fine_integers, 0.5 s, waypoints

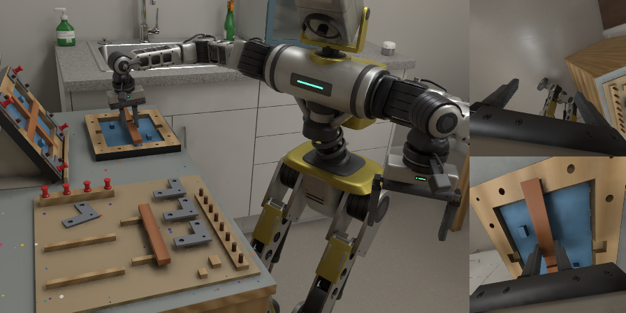R 212 -591 53, -12 3 -99, 89 -44 -12, 25. L 330 370 204, 0 0 -100, 42 -91 0, 110. Base. Camera 1069 597 671, -68 -58 -45, -67 74 6
21184,-59142,5302,-25897,-16088,1402,2512,32957,36951,20354,-30659,-6812,19,11000,0,0,0

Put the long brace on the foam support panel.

21342,-58882,4302,-25772,-16172,1118,38,32955,36944,20390,-30661,-6810,17,11000,-7,-5,2
